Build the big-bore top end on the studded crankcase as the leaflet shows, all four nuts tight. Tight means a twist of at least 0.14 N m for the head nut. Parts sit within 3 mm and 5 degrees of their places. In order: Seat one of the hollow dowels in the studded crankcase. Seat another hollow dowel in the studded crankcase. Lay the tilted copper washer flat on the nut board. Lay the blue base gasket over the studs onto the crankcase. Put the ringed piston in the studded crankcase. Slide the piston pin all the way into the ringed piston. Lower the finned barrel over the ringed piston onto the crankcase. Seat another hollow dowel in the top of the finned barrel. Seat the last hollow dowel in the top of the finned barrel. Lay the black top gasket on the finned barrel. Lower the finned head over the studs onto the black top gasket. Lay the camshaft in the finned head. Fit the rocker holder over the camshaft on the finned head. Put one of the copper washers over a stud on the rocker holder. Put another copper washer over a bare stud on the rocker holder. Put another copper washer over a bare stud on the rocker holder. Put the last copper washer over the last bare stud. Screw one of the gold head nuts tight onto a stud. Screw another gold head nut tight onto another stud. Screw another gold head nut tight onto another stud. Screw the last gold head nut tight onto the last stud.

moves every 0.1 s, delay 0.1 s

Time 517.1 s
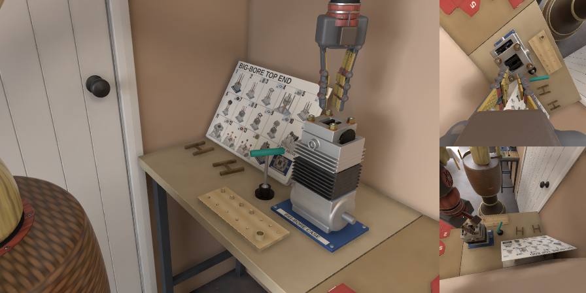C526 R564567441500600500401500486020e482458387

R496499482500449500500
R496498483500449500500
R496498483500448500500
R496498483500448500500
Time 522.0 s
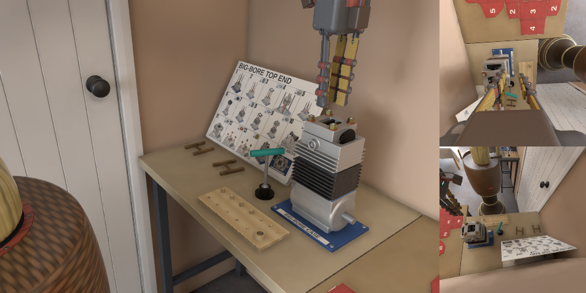C526 R554555414500600500417500444033e470443371

R477485471
R482488478
R489492487
R495496495
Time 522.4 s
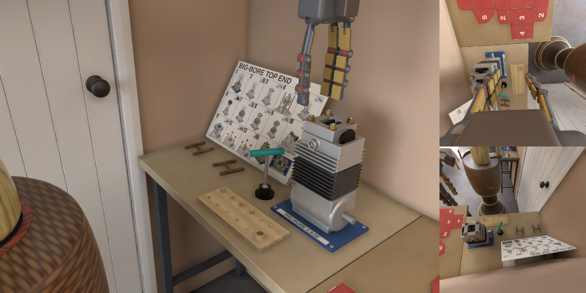C526 R545549403500600500417501444060e459436363

hold
hold
R498498499
hold
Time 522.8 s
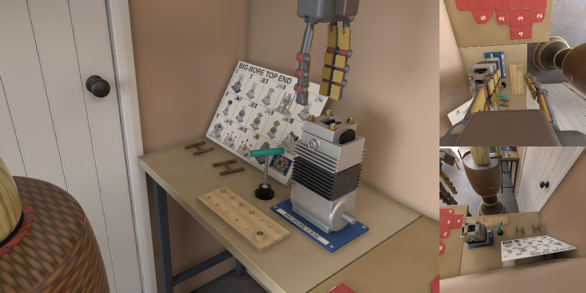C526 R545549402500600500417500444060e458435362

hold
hold
hold
hold
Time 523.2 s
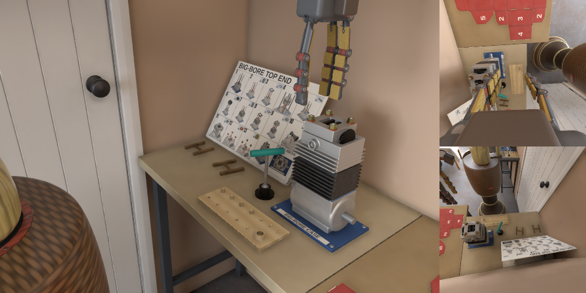C526 R545549402500600500417500444060e458435362

hold
hold
hold
hold
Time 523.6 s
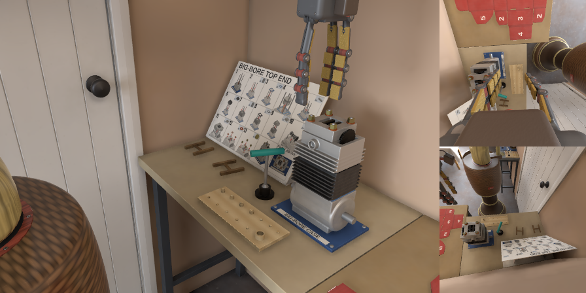C526 R545549402500600500417500444060e458435362

hold
hold
hold
hold
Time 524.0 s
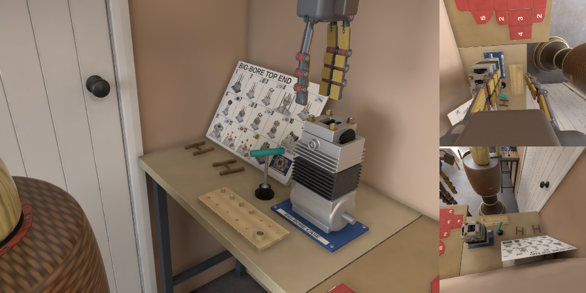C526 R545549402500600500417500444060e458435362

done
